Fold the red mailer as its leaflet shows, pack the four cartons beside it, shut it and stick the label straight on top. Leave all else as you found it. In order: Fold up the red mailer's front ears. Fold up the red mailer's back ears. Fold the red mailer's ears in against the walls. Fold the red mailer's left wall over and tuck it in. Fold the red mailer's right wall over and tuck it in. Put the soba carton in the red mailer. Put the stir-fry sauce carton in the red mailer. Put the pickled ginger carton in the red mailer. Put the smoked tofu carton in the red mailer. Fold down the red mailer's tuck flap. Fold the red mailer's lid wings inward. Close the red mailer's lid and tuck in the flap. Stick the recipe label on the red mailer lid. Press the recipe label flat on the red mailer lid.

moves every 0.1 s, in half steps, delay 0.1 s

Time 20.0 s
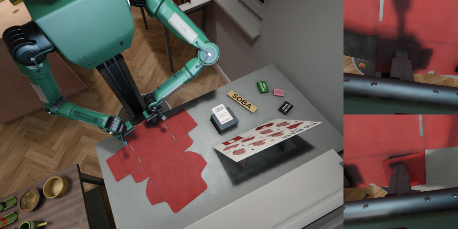C563 R413761348511599508419514443000e320704375 L447762372488599492419486442000e526666415

R500504502
hold
hold
R487480491498498502500 L511490509500500498500
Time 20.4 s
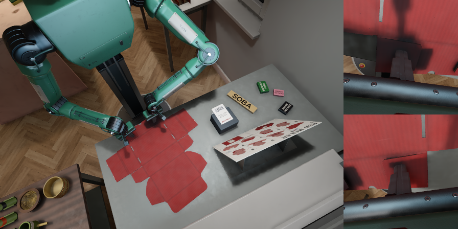C563 R413762348512599508419514443000e320704375 L447762372488599492419486442000e526666415

R472456481496500504500 L524464518502500496500e525472505
R455440469495500507500 L541438530505500493500e539450510
R444438460493500509500 L554430537507500491500
R456452444493500511500 L567444527507500489500
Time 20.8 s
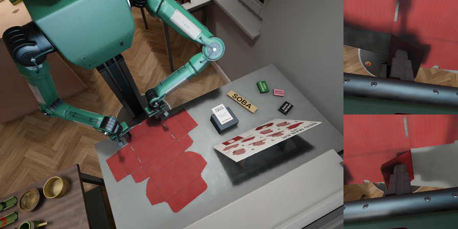C563 R404751341507600504419508442000e314701371 L455751377493600495419491442000e534658418

R477472430495500509500 L575466506505502491500
R505490413496500504500 L582488473505500493500e527456507
R522504405498500504500 L583504449e516462496
R528508403 L582508439e512468495
